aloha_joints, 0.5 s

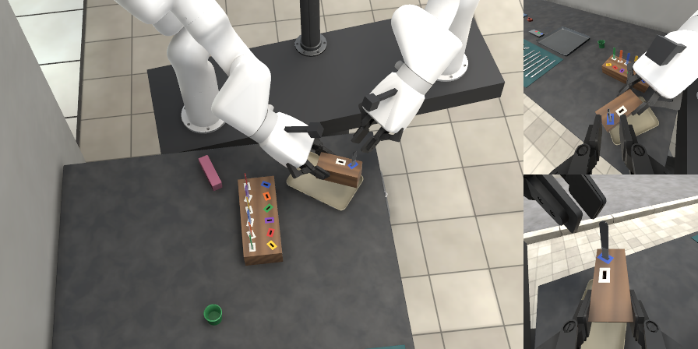R joints 52 -23 -21 158 105 17 -129, 400 -95 123, 40 70 -59, 87 -50 0, 43. L joints 55 -19 -11 146 73 14 -89, 412 3 201, 33 -70 -63, -91 -42 0, 24. Camera 1338 -318 1619, -53 5 -85, 20 98 -7
[0.958, -0.339, -0.196, 2.555, 1.266, 0.249, -1.546, 0.27, 0.910, -0.409, -0.358, 2.755, 1.833, 0.296, -2.246, 0.49]

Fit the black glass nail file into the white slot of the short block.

[1.024, -0.207, -0.237, 2.471, 1.517, 0.242, -1.768, 0.27, 0.909, -0.410, -0.359, 2.755, 1.834, 0.297, -2.247, 0.38]
